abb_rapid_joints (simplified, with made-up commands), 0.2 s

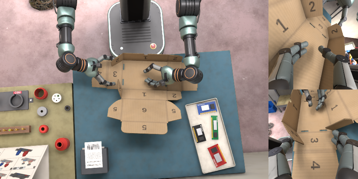R joints 7 18 97 68 -93 16, 468 -154 913, 8 76 -64, 99 -10 0, 103, tips 0 -60 146, 12 60 147, -12 60 147. L joints 22 -4 74 51 -102 40, 497 18 898, -16 -80 -58, -82 -22 53, 29, tips 0 23 145, 12 -21 147, -12 -26 148. Torso joints 766. Base. Camera 754 -63 2161, -15 1 -99, 7 100 0
T_ROB_R: MoveAbsJ [6.7,17.7,97.5,67.7,-92.8,16.0], v10, fine, tool0;
T_ROB_R: g_MoveTo 103.3;
T_ROB_R: Set_thumb [0.0,-60.4,145.7];
T_ROB_R: Set_index [11.5,59.9,146.6];
T_ROB_R: Set_middle [-11.5,60.0,146.8];
T_ROB_L: MoveAbsJ [22.0,-4.2,73.9,51.3,-101.8,39.6], v10, fine, tool0;
T_ROB_L: g_MoveTo 29.1;
T_ROB_L: Set_thumb [0.0,22.7,145.4];
T_ROB_L: Set_index [11.5,-21.4,146.6];
T_ROB_L: Set_middle [-11.5,-25.7,148.4];
Set_torso [766.5];
Set_base [0.0,0.0,0.0];

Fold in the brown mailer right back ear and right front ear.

T_ROB_R: MoveAbsJ [6.8,17.7,97.3,67.6,-92.7,15.9], v10, fine, tool0;
T_ROB_R: g_MoveTo 102.2;
T_ROB_R: Set_thumb [0.0,-58.9,146.1];
T_ROB_R: Set_index [11.5,60.3,146.5];
T_ROB_R: Set_middle [-11.5,60.4,146.7];
T_ROB_L: MoveAbsJ [22.1,-4.2,73.2,51.4,-101.7,39.5], v20, fine, tool0;
T_ROB_L: g_MoveTo 34.5;
T_ROB_L: Set_thumb [0.0,23.3,146.0];
T_ROB_L: Set_index [11.5,-21.8,146.7];
T_ROB_L: Set_middle [-11.5,-35.4,149.6];
Set_base [0.0,0.2,0.0];
